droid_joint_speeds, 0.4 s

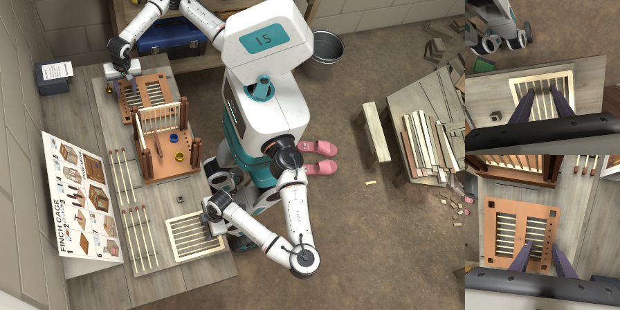R joints 112 58 -115 101 -79 83 130, 460 -320 952, 0 0 -100, 100 -1 0, 50. L joints 93 81 -102 140 -101 81 60, 309 294 893, 9 -1 -100, 1 100 -1, 46. Torso joints 361. Base. Camera 542 706 2328, -26 -41 -87, -94 32 12

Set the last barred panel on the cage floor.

[0.00, 0.00, 0.00, 0.00, 0.00, 0.00, 0.00, 0.61, 0.00, 0.00, 0.00, 0.00, 0.00, 0.00, 0.00, 0.96, 0.000, 0.000, 0.000, 0.000]
